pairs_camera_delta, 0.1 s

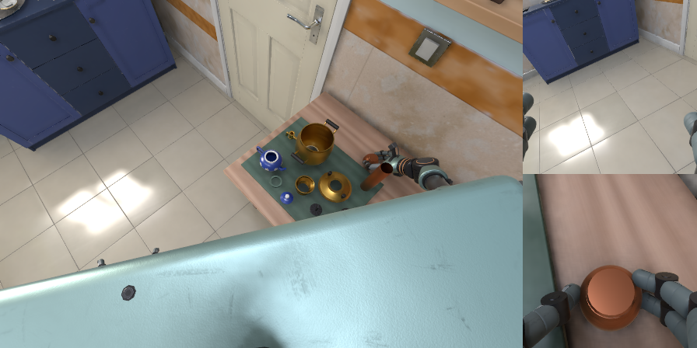R 457 -61 946, -26 -22 94, 89 -42 15, 46, tips 0 -33 145, 12 27 147, -12 33 147. L -409 264 718, -40 -57 71, 91 -15 39, 126, tips 0 75 145, 12 -74 147, -12 -74 147. Base. Camera 867, 0 -41 -91

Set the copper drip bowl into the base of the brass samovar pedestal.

R: position x=+1 y=-4 z=-8 rotation rx=-0.3 ry=-0.1 rz=-0.2 grip=-15 thumb thumb_x=+0 thumb_y=+14 thumb_z=-3 index index_x=+0 index_y=-10 index_z=-2 middle middle_x=+0 middle_y=-13 middle_z=-2 | L: position x=+0 y=+0 z=+0 | base forward=+0 left=+0 turn_left=+0.0
